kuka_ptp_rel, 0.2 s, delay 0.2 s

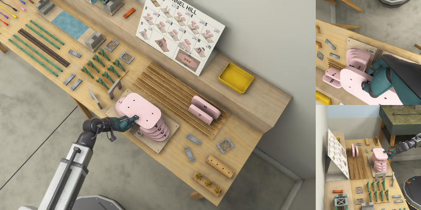R joints -24 82 53 -41 -54 -121, 700 136 134, 93 -34 -11, -12 -2 -99, 9, tips 16 30 122, 21 56 121, 5 54 122, -12 61 118, -27 65 108. Torso joints 693. Base. Camera 463 -206 1386, 27 23 -93, 66 -75 0

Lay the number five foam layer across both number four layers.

PTP_REL {A1 0.01, A2 -0.83, A3 1.2, A4 -0.40, A5 0.63, A6 0.67}
GRIP(0.0)
